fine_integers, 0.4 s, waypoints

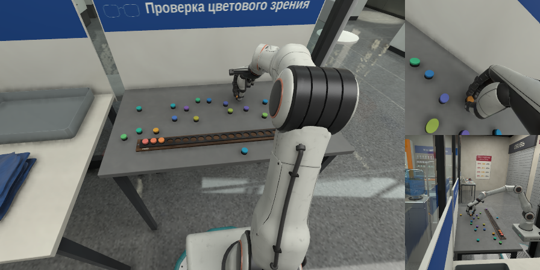R 759 -123 36, 4 0 -100, 100 0 4, 15, tips 22 48 177, 33 83 178, 9 86 179, -14 58 85, -30 58 76. Base. Camera 21 147 564, 67 -8 -74, -11 -99 0
75893,-12341,3576,21946,22022,433,1489,2166,4828,17703,3324,8343,17821,865,8551,17862,-1393,5801,8452,-3025,5771,7605,0,0,0

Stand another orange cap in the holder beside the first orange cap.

71943,-6949,7596,21936,22029,425,13,2175,5658,17492,3343,8053,17781,920,8117,17688,-1395,5894,8120,-3024,5893,7333,57,1,0
